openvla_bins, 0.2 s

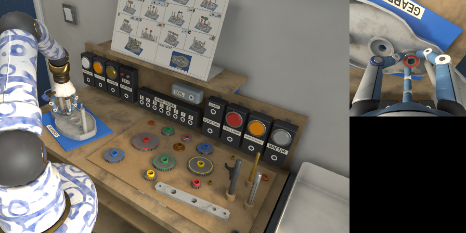R -458 -22 1152, -9 81 58, -56 -52 65, 35, tips 0 -17 146, 26 15 147, -25 15 146. Base. Camera 685, 7 -83 -55

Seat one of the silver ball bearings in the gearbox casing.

128 128 128 128 128 128 35 128 125 128 134 131 130 122 130 130 128 128 128
